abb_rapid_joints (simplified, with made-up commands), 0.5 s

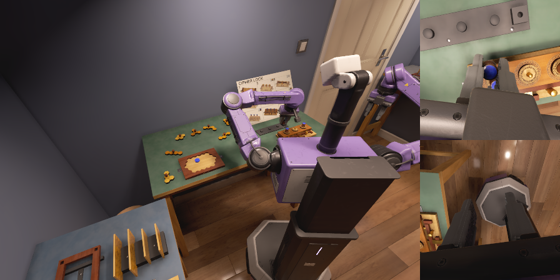R joints 160 79 59 115 44 165 16, 350 -360 191, 0 -1 -100, -77 -64 0, 40. L joints 126 28 78 113 -50 -99 116, 455 41 99, 37 3 -93, 7 -100 -1, 20. Torso joints 603. Base. Camera -523 385 748, 78 9 -63, 6 -100 -7
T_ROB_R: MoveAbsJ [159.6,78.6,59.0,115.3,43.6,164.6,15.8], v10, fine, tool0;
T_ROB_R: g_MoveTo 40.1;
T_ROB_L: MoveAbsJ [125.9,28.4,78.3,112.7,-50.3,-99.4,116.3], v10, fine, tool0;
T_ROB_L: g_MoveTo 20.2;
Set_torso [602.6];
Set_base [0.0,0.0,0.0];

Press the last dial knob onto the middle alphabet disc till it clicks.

T_ROB_R: MoveAbsJ [159.4,78.7,59.2,115.4,43.7,164.4,16.1], v10, fine, tool0;
T_ROB_L: MoveAbsJ [123.4,14.0,78.5,104.0,-52.1,-96.1,120.6], v200, fine, tool0;
T_ROB_L: g_MoveTo 0.0;
Set_base [0.2,0.0,0.0];
